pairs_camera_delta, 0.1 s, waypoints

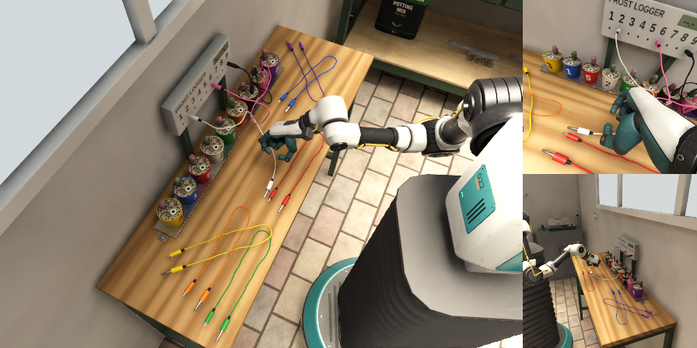R 36 -48 1159, -23 75 62, -86 -45 23, 11, tips 17 29 107, 18 65 108, 7 43 74, -10 40 66, -21 39 60. Base. Camera 1064, -1 -51 -86

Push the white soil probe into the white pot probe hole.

position x=-1 y=+42 z=+40 rotation rx=-3.7 ry=-10.0 rz=-18.5 grip=+1 thumb thumb_x=-1 thumb_y=+0 thumb_z=+0 index index_x=+0 index_y=+0 index_z=+0 middle middle_x=+0 middle_y=+0 middle_z=+0 ring ring_x=+0 ring_y=+0 ring_z=-1 little little_x=+0 little_y=+0 little_z=-1 | base forward=+0 left=+0 turn_left=+0.0
